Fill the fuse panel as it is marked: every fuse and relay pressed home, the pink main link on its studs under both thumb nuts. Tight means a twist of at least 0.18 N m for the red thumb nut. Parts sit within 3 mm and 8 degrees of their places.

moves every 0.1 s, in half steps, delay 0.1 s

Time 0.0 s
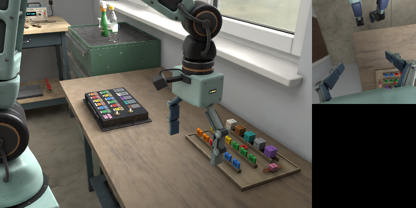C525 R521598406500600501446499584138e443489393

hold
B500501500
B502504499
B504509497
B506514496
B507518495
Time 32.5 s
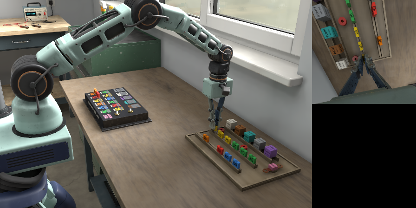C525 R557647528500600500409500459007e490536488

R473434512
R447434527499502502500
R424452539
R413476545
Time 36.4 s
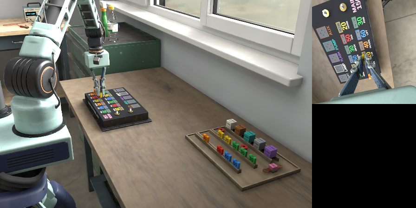C525 R435641591501600500409501459007e433516523

R497510501
R500510500
R500506500
hold
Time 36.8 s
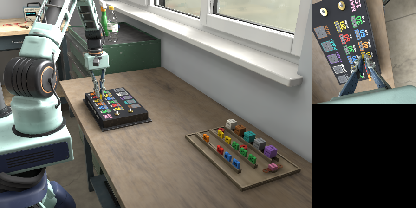C525 R435642591501600500409501459007e433516523

hold
R500518500
R500528500
R500528500
R501530498
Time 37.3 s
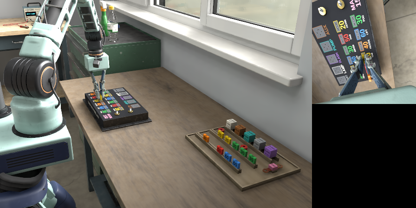C525 R435644592501600500409501459007e433518524

R501526498
R501516498
R501506498
R501496498
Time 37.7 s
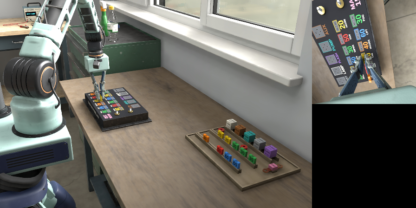C525 R435645592501600500409501459007e433518524

R501494498
hold
hold
R501496498500500500513
R501498498
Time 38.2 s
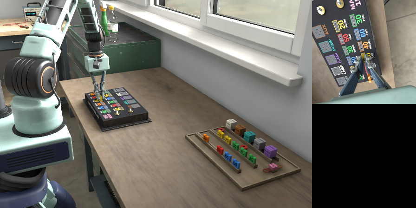C525 R435645592501600500409501459007e433518524

R500496500
R499492502
R499478502
R503466497
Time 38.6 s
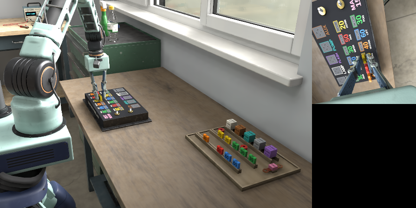C525 R435644591501600500409501459021e433517524

R525468482
R551480463
R572490448
R582496441
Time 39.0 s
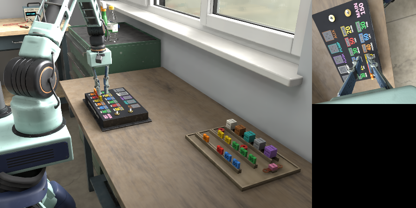C525 R442637586501600500409501459021e437511517

R586500437
R589500436
R587500435
R585500439
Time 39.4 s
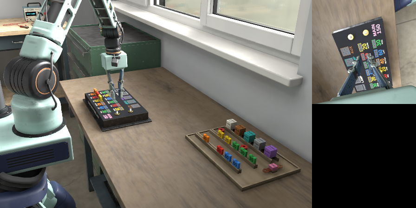C525 R461637573501600501409501459021e445507508

R585500439497500501500
R588500438
R588500438
R586500437e528498471
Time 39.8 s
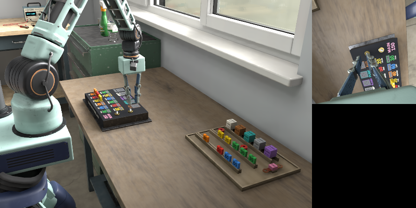C525 R480637559500600500409500459021e454506500

R586500437
R586500437
R588500438
R588500438
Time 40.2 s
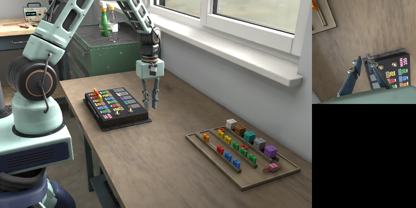C525 R499637546500600500409500458021e461507493

R587500439
R588500438
R585502439
R588500438
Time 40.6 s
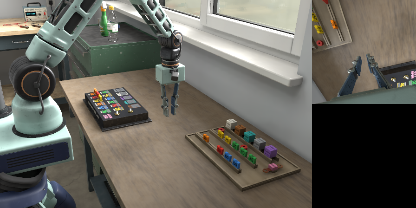C525 R518637532500600500409501458021e469510486

R588500438500500500500
R585502439
R580506441498500499500
R573512446
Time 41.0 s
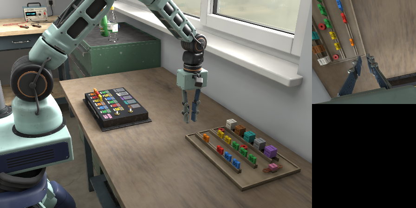C525 R537637519500600501409500459021e478515480

R553520464
R531528478500502500500
R514522493
R505514498
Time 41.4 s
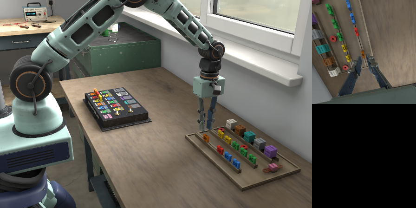C525 R547642511499600500409499459021e484521478

R500506500
hold
hold
hold
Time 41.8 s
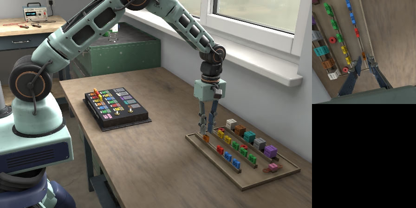C525 R547643511500600500409500459021e484521478

R499510502
R499522502500498500500
R500528500
R500526500
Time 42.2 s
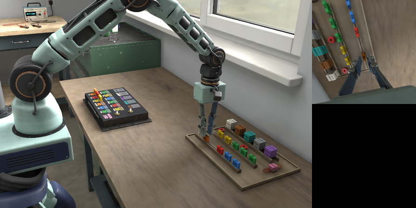C525 R547646512500600500409500458021e485522479

R500518500
R500510500
hold
hold
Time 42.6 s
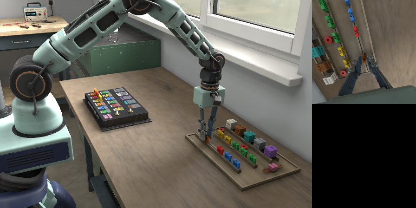C525 R547650511500600500409500458021e486525479

R500500500500500500479
hold
hold
hold
hold
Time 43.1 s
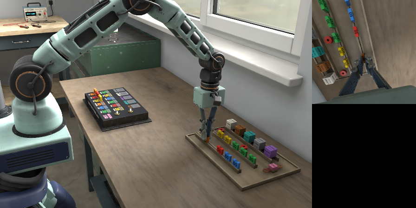C525 R547650511500600500409500458008e486525479

hold
hold
hold
R500490500
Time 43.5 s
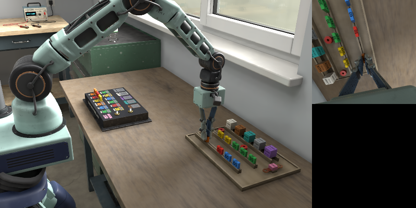C525 R547650511500600500409500458007e486525479

R500478500
R497460501
R494446504
R475434518
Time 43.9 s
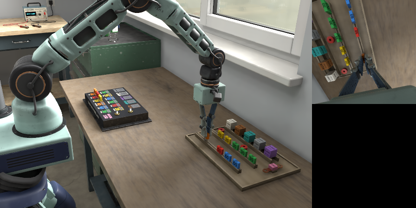C525 R547644512500600500409500458007e483520478

R449434533
R427452549
R415474557
R411492560
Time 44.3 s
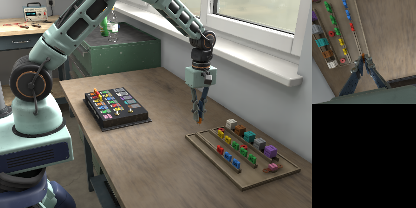C525 R537632518501600500409501458007e475512479

R409498559
R409500559
R411500560
R411500560
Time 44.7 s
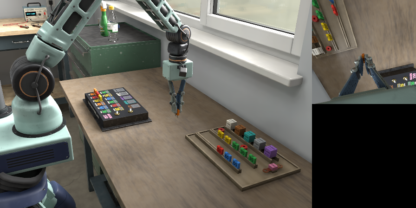C525 R515631533500600500409500458007e464506486

R409500561
R409500561
R409500559
R409500559e460494533
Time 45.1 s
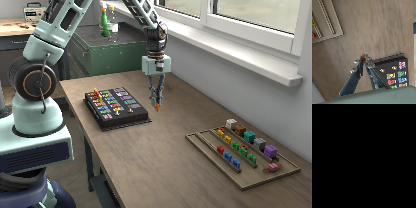C525 R495631546500600499409500458007e456503492

R411500560
R410500562
R411500560
R411500560
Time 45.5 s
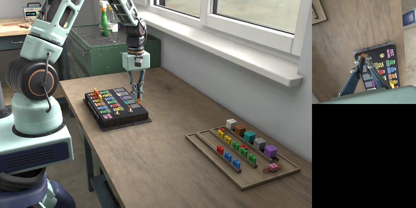C525 R475631559500600499409499458007e448503500

R411500560
R409500561
R409502559
R415506557
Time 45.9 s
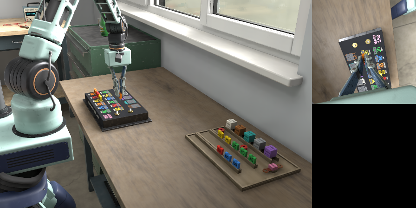C525 R455631572500600499409499458007e441505507

R423510552
R441520540
R463528525
R485530511
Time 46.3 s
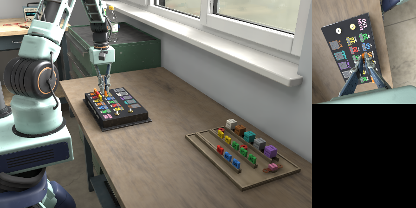C525 R440635581499600498409499458007e436510515

R497522503
R500516500
R500508500
hold
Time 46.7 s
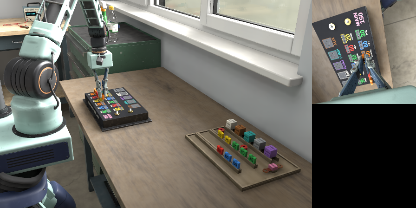C525 R439639582499600499409499458007e437511517

hold
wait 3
R500506500
R500512500
R500514500
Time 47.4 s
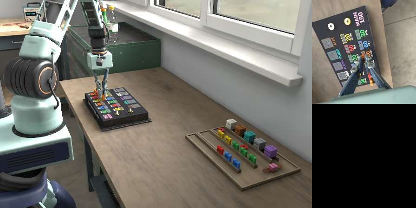C525 R439639582499600499409499458007e437511517

R500512500
R500510500
R500510500
hold
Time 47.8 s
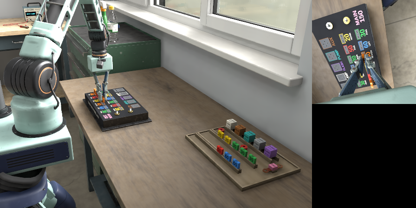C525 R439642582499600499409499458007e437513518

hold
hold
R500516500
R500528500
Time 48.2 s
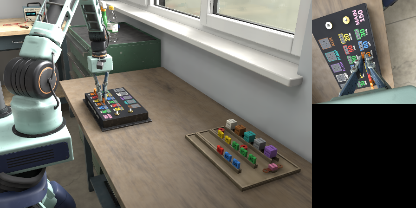C525 R439643582499600499409499458007e437513519

R500528500
R500526500
hold
R500518500
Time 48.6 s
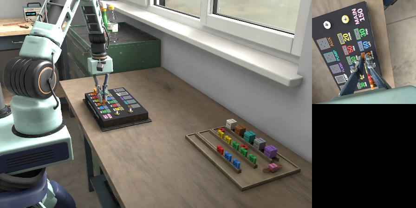C525 R439644582499600499409499459007e437514520

R500508500
R500500500
R500498500
hold
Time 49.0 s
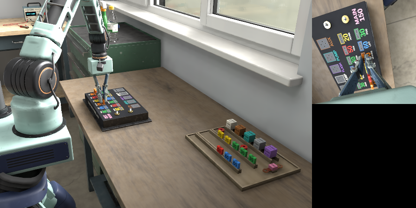C525 R439644582499600499409499458007e437514519

hold
R500498500500500500513
hold
R500496500
R500492500
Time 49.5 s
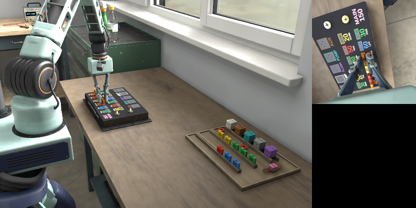C525 R439644582499600499409499458021e437514519

R500478500
R503466497
R523468482
R545480461
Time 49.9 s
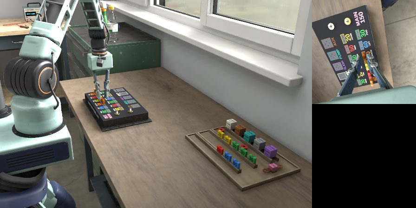C525 R440639582499600499409499458021e437511517

R566490443
R576496435
R581500433
R581500433
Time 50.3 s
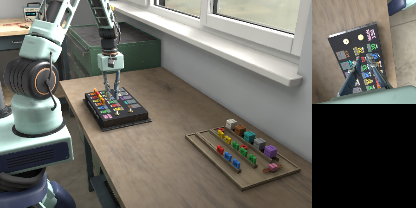C525 R455637570499600500409499458021e442507508

R579500432
R581500433
R579500432
R579500432
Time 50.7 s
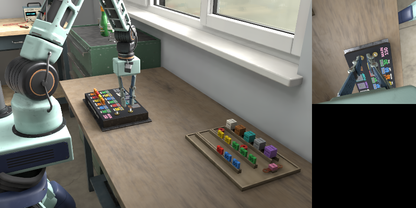C525 R474637553499600500409499458021e451503497

R581500433
R581500433
R579500432
R579500432
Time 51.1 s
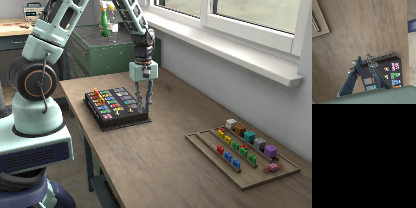C525 R492637538499600500409499458021e457503489

R579502432
R582500431
R581500433
R581500433
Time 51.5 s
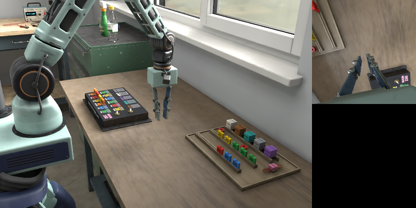C525 R510637523499600500409499458021e464504481

R579500434e530514476
R581500433
R579500432
R581500433
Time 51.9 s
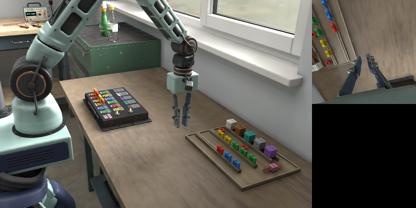C525 R525637511499600500409499458021e470507477

R581500433
R580500434
R579502434
R579502432
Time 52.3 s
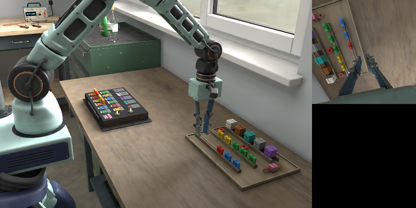C525 R543637496499600500409500458021e478512470

R575506436
R567512444
R547522461
R529528478
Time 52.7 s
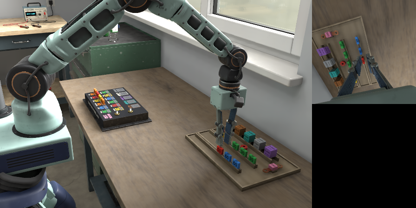C525 R559640482499600500409500458021e488522462

R513524490
R503514497
hold
R500502500
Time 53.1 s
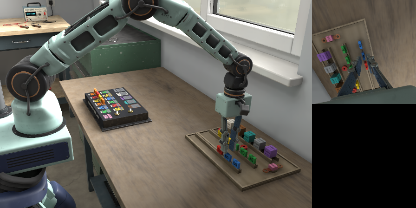C525 R561643481500600500409500458021e489525462

hold
hold
R502510501
R504522502
R504528502
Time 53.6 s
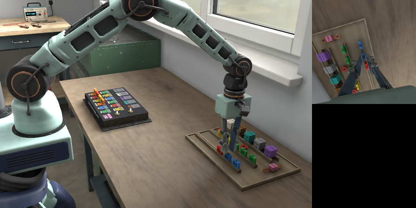C525 R561646481500600500409500458021e490526462

R502526501
R498518499
R500510500
hold
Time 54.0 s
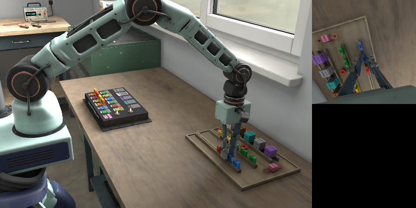C525 R561649481500600500409500459021e492528463

hold
R500500500500500500479
hold
hold
hold
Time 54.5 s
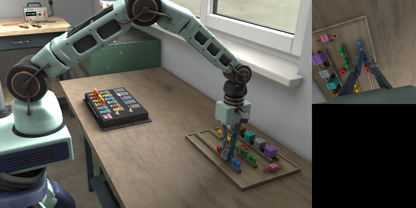C525 R561650481500600500409500459010e492529463

hold
hold
hold
hold
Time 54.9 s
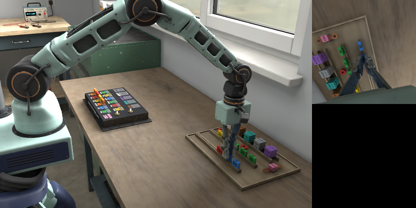C525 R561650481500600500409500459008e492529463

R500490500
R500478500
R500460500
R495446502
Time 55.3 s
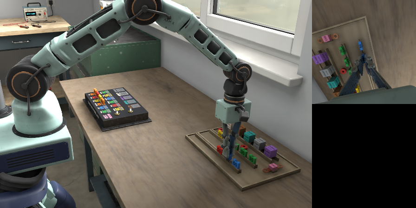C525 R561648481500600500409500459007e491527462

R475436518
R454434537
R433450554
R421474562
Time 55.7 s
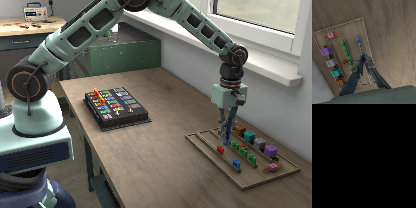C525 R556635485501600500409501459007e484518463

R418492565
R417498567
R417500567
R416500564
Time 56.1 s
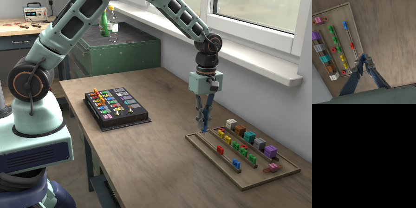C525 R536631501501600500409500458007e472507471

R416500564
R418500565
R416500569
R416500569
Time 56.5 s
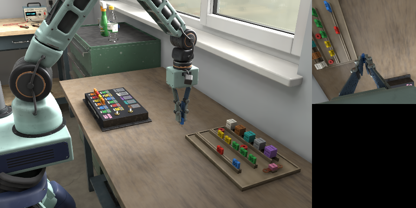C525 R518631515500600500409500458007e463502477

R416500564
R416500564502500501500
R418500565
R417500567
